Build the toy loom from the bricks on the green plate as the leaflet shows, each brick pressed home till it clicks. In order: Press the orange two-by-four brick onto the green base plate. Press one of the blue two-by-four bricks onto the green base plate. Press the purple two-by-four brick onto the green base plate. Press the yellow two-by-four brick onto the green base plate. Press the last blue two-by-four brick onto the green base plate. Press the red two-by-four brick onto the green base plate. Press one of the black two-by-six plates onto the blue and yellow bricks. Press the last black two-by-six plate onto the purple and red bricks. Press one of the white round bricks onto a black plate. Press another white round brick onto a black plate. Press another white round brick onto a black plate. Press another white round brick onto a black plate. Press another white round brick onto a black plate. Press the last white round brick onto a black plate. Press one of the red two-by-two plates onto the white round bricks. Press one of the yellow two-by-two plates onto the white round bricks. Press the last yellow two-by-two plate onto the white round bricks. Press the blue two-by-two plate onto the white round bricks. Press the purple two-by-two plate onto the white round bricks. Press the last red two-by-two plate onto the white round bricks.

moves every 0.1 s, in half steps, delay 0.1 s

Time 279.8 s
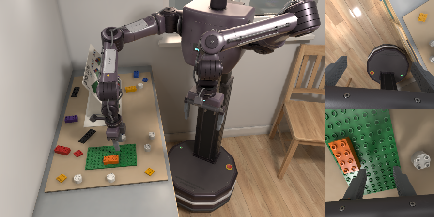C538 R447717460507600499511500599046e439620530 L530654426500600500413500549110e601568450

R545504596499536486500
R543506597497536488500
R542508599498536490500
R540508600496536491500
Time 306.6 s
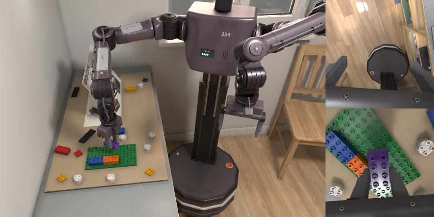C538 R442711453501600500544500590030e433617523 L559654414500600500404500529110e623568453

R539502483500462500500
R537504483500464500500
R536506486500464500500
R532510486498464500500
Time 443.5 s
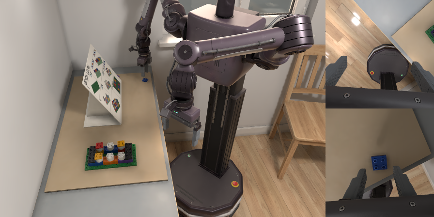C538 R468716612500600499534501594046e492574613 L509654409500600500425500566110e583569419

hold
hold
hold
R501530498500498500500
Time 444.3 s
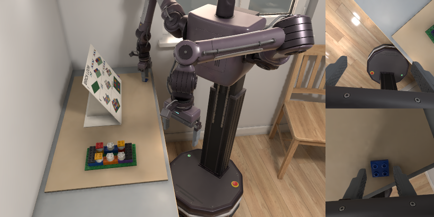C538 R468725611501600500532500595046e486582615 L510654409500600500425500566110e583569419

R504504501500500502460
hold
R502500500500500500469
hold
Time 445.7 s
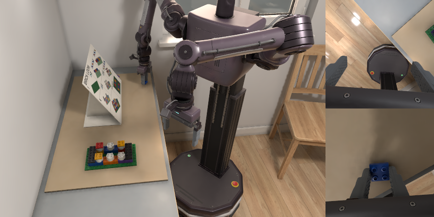C538 R468724598496600502540500592031e486583616 L510654409500600500425500566110e583569419

R498500396501514506500e458544497
R499500398501512504500e446556490
R500500395501512504500e439566485
R500500395503510503500
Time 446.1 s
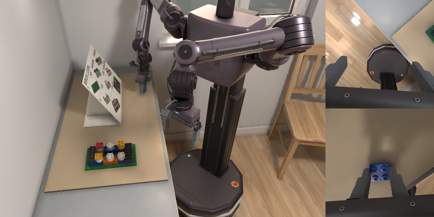C538 R466724575493600504549500587031e478592615 L510654409500600500425500566110e583569419

R498498396503508503500
R496498394500508502500
R494498395
R494496397500502498500
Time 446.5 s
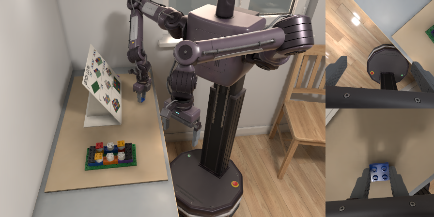C538 R465724551491599506555500584031e461609607 L510654409500600500425500566110e583569419

R494494397499498496500
R492492397497496497500
R492490395497494495500
R490488396496490493500
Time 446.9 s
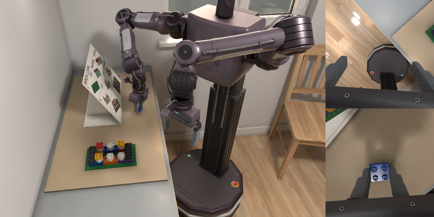C538 R463723528493600504554500584031e448622589 L510654409500600500425500566110e583569419

R488486396494488493500e474522414
R486484396494486491500
R486480396493482489500
R485478399493482489500e485498419
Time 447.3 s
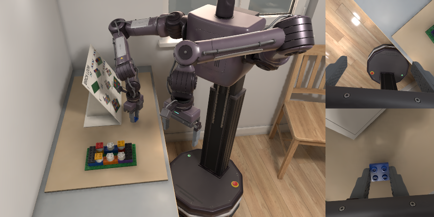C538 R459720505499600501547500589031e442628572 L510654409500600500425500566110e583569419

R483476401495482489500e486486415
R479472402495480489500e490474414
R477470403496478493500e495462409
R473470404497474497500e503460397
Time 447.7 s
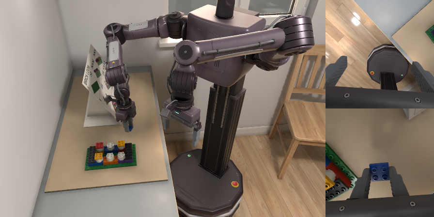C538 R454715483508600498533499594031e439625554 L510654409500600500425500566110e583569419

R471474404500472502500e513454388
R471480402499470506500e522458384
R471488402500468510500e537474387
R474498407500468510500
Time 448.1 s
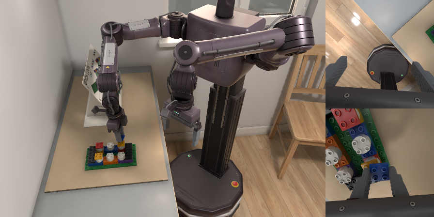C538 R447710461509600499512500599031e441616531 L510654409500600500425500566110e583569419

R478504415498472511500
R485512436498480511500
R490514459497486507500
R496510482499492502500
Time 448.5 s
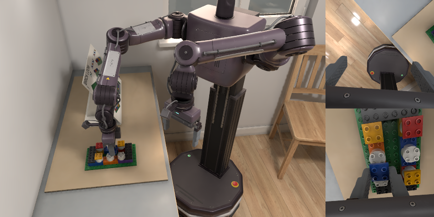C538 R442711442501600501491499600031e450615511 L510654409500600500425500566110e584569419

hold
hold
hold
hold
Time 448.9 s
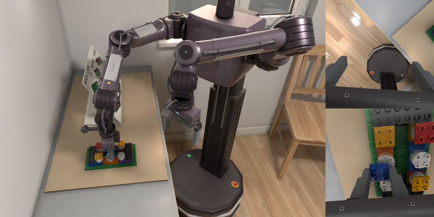C538 R441713440500600500488500599031e452616508 L510654409500600500425500566110e584569419

hold
hold
R501500506
hold
hold
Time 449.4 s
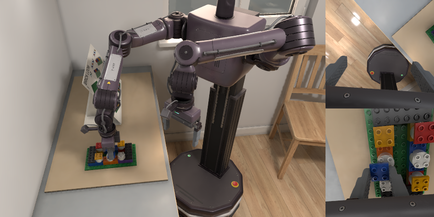C538 R441713440500600500488500599031e452616508 L510654409500600500425500566110e584569419

hold
R502494501
R501490504
R493492514
R485496522
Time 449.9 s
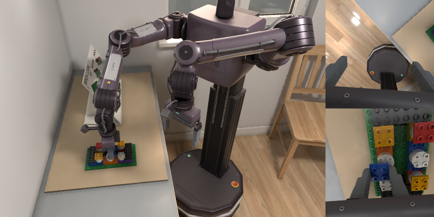C538 R441712440500600500488500599031e451615509 L510654409500600500425500566110e584569419

R490498517
hold
hold
hold
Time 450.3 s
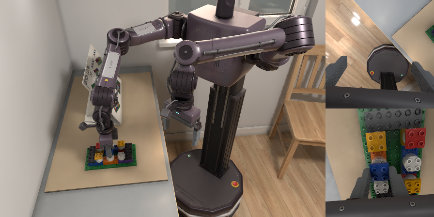C538 R438712443501600500488500599031e450615511 L510654409500600500425500566110e584569419

hold
R500508502
R500514502
R502512501
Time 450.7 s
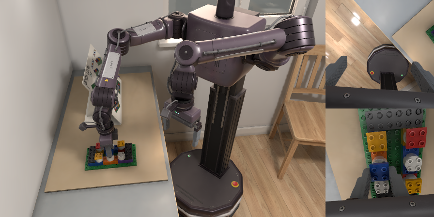C538 R439712443500600500488500599031e450615511 L510654409500600500425500566110e584569419

R502508501
R503508503
R501506504
R501506504
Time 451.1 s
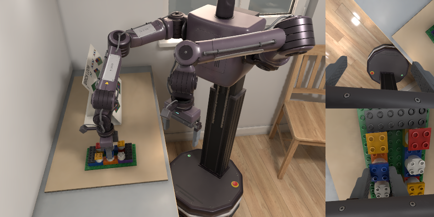C538 R439715442500600500488500599031e450617510 L510654409500600500425500566110e584569419

hold
hold
R501500504
R501496504
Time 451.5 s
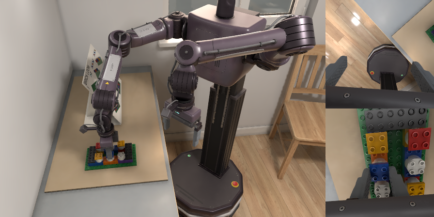C538 R439715442500600500488500599031e451617510 L510654409500600500425500566110e583569419

R501500504
R501504504
R503504503
hold
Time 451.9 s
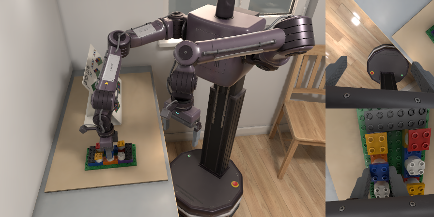C538 R438715443501600500488500599031e450617510 L510654409500600500425500566110e583569419

hold
R503510503
R503516503
R503520503
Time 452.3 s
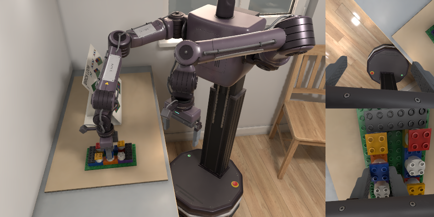C538 R438716443500600500488500599031e450617510 L510654409500600500425500566110e583569419

R503522503
R503522503
R503522503500498500500
hold
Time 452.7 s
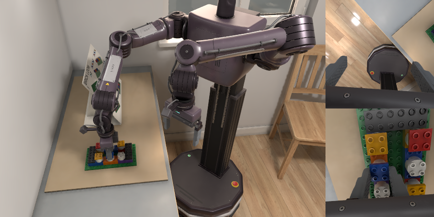C538 R438716443500600500488500599031e451618510 L510654409500600500425500566110e583569419

hold
R503512503
R503502503500498500515
R503500503
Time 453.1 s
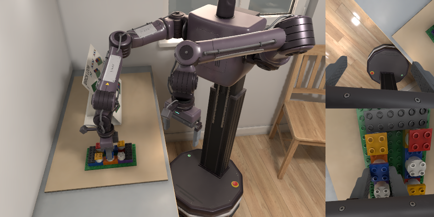C538 R438716443500600500488500599031e451618510 L510654409500600500425500566110e583569419

R503498503
R503498503500500500500
hold
hold
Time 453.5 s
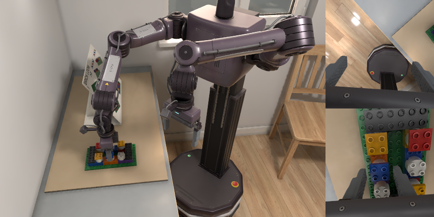C538 R438716443500600500488500599046e450618511 L510654409500600500425500566110e584569419

hold
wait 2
R500486502
R502472508500502500500
R507468529500512500500
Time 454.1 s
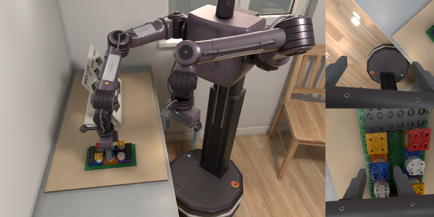C538 R438714443500600500488500599046e450617511 L510654409500600500425500566110e584569419

R511472555500524500500
R511478573500532500500e464490564
R511486582500536500500e467492569
R511492584500538500500e473486570
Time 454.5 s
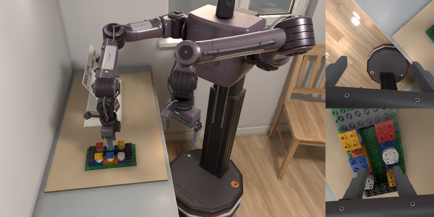C538 R440709455500600500507500600046e444614522 L510654409500600500425500566110e584569419

R514496585500536500500e477484571
R516498587500536498500e481494576
R515498589501536498500
R514500593502536500500
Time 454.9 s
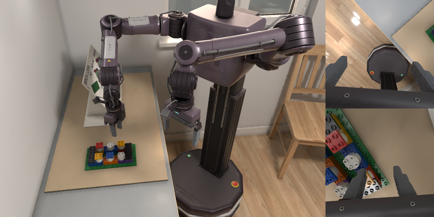C538 R443708473500600499535501594046e439611540 L510654409500600500425500566110e583569419

R514502597500536500500
R514500597500536500500
R515498599500536500500
R515500601500536500500
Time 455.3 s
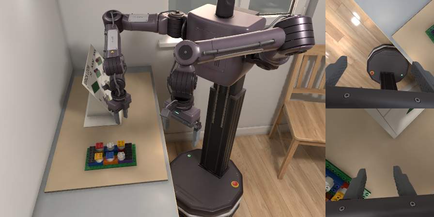C538 R446708495500600499559501581046e438613561 L510654409500600500425500566110e583569418

R514500604502536500500
R512500604502536500500
R511500602500536500500
R509500603500538500500
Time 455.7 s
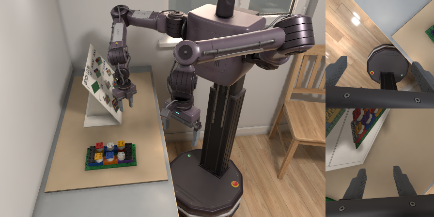C538 R449708517500600500579501561046e445614584 L510654409500600500425500566110e583569418

R506500605500536500500
R504498604500536500500e581506594
R504498604502536500500e585508585
R503498600502536500500e587500572
